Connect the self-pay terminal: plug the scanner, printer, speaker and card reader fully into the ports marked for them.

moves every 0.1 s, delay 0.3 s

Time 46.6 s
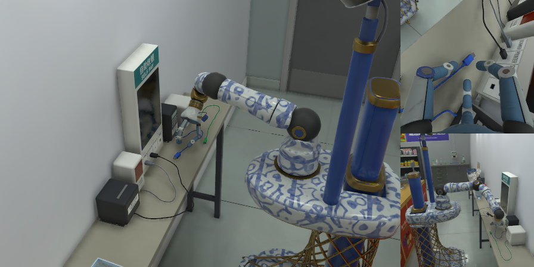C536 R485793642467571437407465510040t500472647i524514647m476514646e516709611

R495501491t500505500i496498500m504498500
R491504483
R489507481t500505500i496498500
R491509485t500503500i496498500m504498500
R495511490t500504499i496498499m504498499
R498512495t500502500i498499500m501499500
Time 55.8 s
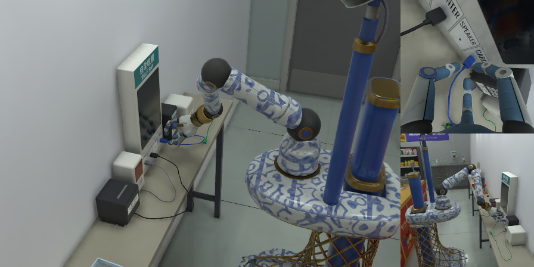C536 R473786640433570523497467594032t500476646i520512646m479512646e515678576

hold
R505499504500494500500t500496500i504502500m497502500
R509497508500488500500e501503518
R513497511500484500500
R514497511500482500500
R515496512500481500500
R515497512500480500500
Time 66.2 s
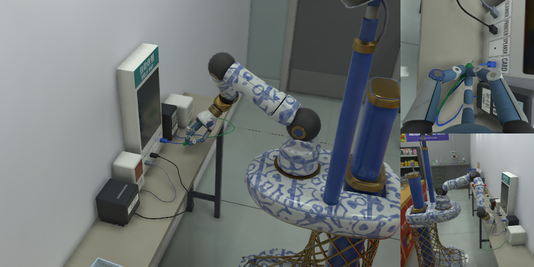C536 R489790639431566470435463567005t500488646i504503643m490509647e520687605

R487498484499518501500
R487498484499519501500
R487499484499519501500e496490473
R487499485499518501500e496490472
R486499487499518501500e496493471
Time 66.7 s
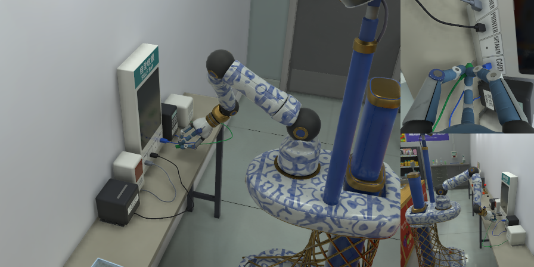C536 R482789632423564493462463585005t500488646i504503643m490509647e519679594

R483500492499518501500
R481501498499517500500i498499498m508493495
R483501501499514500500t500507497i497498498m509492495
R487501502500511501500t500508496i496498497m510491494
R492501502500506501500t500509496i495498497m511490493
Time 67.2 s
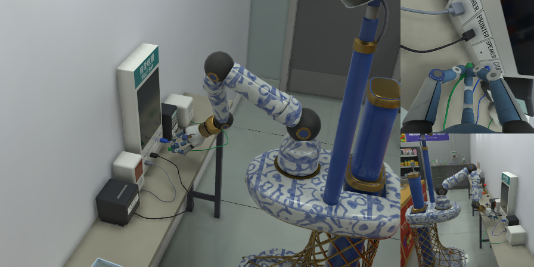C536 R474789626424563517492465593005t500488646i504503643m490509647e517676580

Rt500506497i499500499m507493495
R499500501500501500500
Ri500499500
Ri499499500m508492495
Rt500507497i498499500
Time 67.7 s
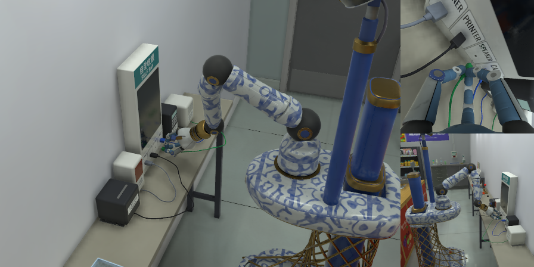C536 R469790628427563527505466594004t500488646i503503642m490510647e516676577

Ri498499499m509491495
hold
Rm508491495
hold
Rt500506497i499499500m507492495
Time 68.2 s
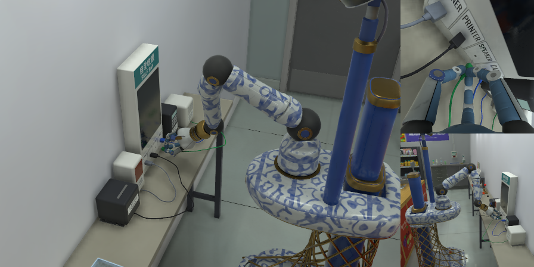C536 R469790627427563527505466594004t500488647i503502642m490510647e516676577

hold
Ri500499500
Ri501500500
hold
Rt500505497m506493496
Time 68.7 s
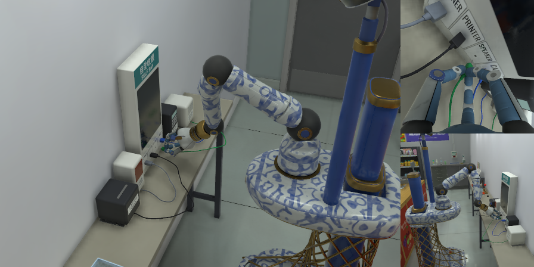C536 R469790627427563527505466594004t500488647i503502642m490510647e516676577

Rt500506497i499500500
hold
Rt500507497i498499499m507492495
hold
Ri498499499
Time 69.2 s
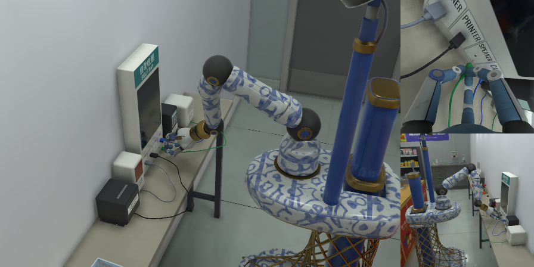C536 R469790627427563527505466594005t500488646i504503643m490510647e516676577

hold
hold
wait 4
R496499500499501500500
R492498501497503500500
R491498501
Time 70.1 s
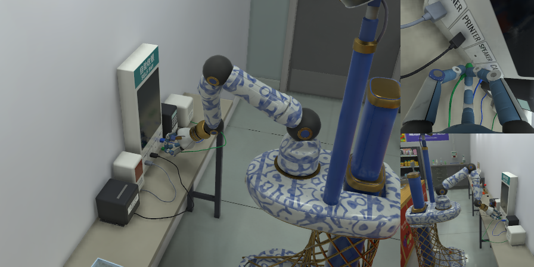C536 R469790627427563527505466594004t500488646i504503643m490509647e516676577

R494499501
R495500501
R496500502
R497499501
hold
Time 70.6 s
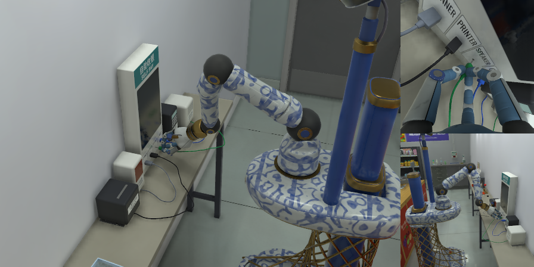C536 R466790628428564527508468595004t500488646i504503643m490510647e516676577

hold
Rt500508496i497498498m509491494
Ri496497498m510490494
Rt501509496i496497497m511490493
Rt501506497i499499499m507492495
R497501501t501507497m508492495
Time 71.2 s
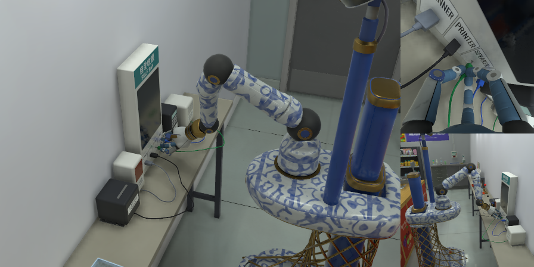C536 R465789628428564527508468594004t500488646i504502642m490509647e516675577

R493501502
R491501503t500508496i498498499m510491494
R491501503t500509496i496497498m511490493
R490501503t500510495m512490492
R491501502m511490493e497504498
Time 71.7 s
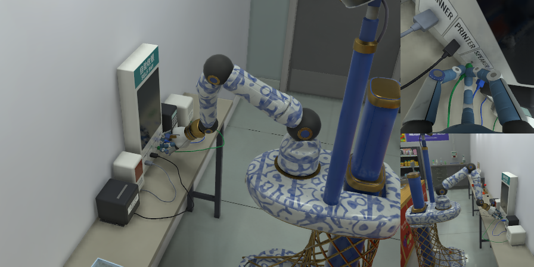C536 R464790629428564527508468595004t500488646i504502642m490509647e516676578

R491502502i498499499
hold
hold
hold
R495500501i497497498m513490492
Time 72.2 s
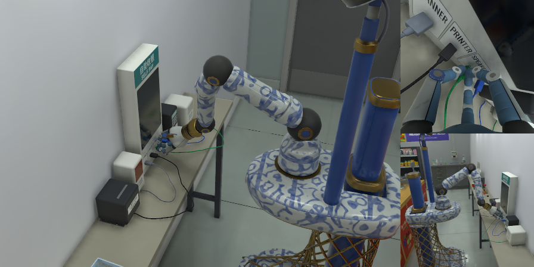C536 R462790629428564527508468594003t500489646i502502641m490509647e515677577

R496499502t500510495m513489492
R496502502
R497505501
R497502501m512489492
R497500501
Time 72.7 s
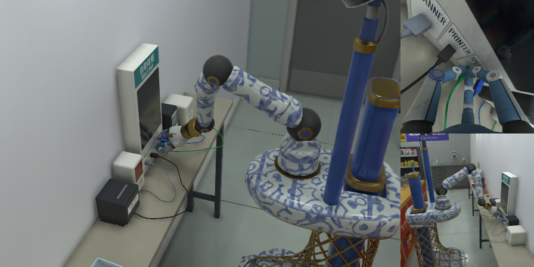C536 R461789630428564527508468594002t500489646i502501641m490509647e516677578

R497502501
R498505501
R498504501
R497502501
hold
